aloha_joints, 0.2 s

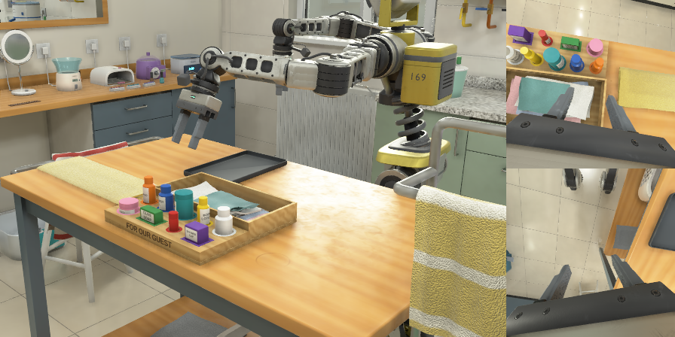R joints 99 10 -92 86 -81 90 -121, 429 25 183, 0 1 -100, -31 95 1, 75. L joints 94 105 -89 91 65 -82 -116, 290 693 169, 11 44 -89, 97 -23 1, 60. Torso joints 433. Base. Camera -643 1752 553, 54 -78 -31, -82 -57 1
[1.641, 1.832, -1.561, 1.596, 1.138, -1.430, -2.030, 0.54, 1.736, 0.166, -1.598, 1.503, -1.406, 1.577, -2.118, 0.68, 0.433, 0.000, 0.000, 0.000]

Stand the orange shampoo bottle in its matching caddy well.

[1.627, 1.915, -1.525, 1.808, 1.113, -1.511, -1.897, 0.63, 1.736, 0.167, -1.598, 1.504, -1.406, 1.577, -2.117, 0.68, 0.433, 0.000, 0.000, 0.000]
